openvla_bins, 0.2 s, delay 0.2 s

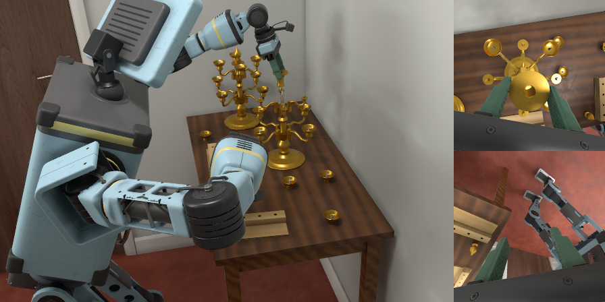R -10 153 1345, -20 76 62, -61 40 -68, 60. L 183 -271 1842, 39 84 38, -25 49 -83, 53. Base. Camera 1055, -8 -86 -50

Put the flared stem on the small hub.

128 128 128 128 128 128 139 128 128 128 128 128 128 99 128 128 128
